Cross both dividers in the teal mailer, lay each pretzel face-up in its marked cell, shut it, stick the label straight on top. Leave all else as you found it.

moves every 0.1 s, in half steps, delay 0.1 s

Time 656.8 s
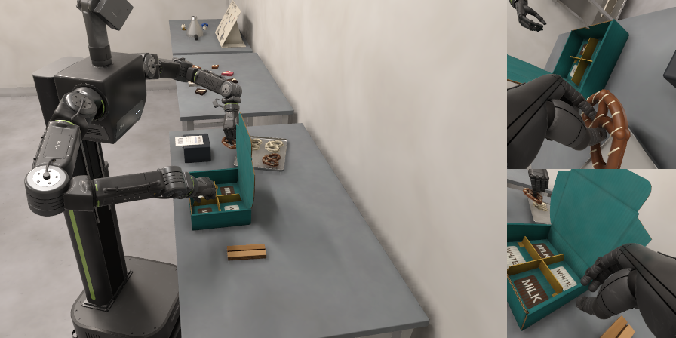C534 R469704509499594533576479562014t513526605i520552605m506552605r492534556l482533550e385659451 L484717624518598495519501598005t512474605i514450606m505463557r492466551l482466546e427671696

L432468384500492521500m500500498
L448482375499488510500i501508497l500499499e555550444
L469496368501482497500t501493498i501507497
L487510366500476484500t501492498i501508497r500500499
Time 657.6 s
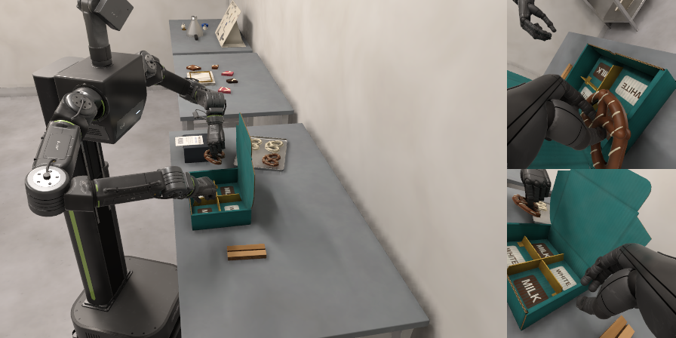C534 R469704508499594533576479562014t513526605i520552605m506552605r492534556l482533550e385659451 L473715586516599500502500600005t513474604i513450605m505462554r492465549l482466544e442689676

L554542429503468461500
L557544439504470463500
L541532460503480473500
L522518478502488483500
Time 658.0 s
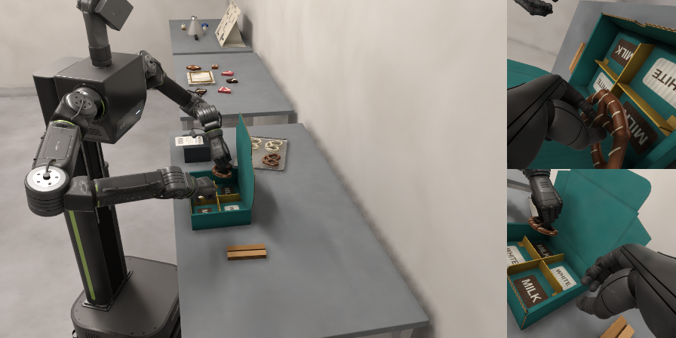C534 R469704508499594533576479562014t513526605i520552605m506552605r492534556l482533550e385659451 L482721573535593506484499599005t513474604i513450605m505462554r492465548l482466544e443699662

hold
Lt501493498i501506498
Lt501495499i500504499m500501501r500500501l500500501
L499500503m500501502
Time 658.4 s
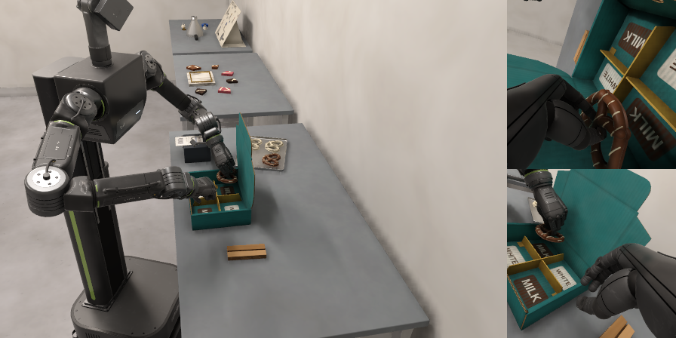C534 R469704508499594533576479562014t513526605i520552605m506552605r492534556l482533550e385659451 L485723571541591509479500598005t513474604i513450605m505462554r492465548l482466544e443702658

Lr500500502l501500502
Lm500500502
L500502504
hold
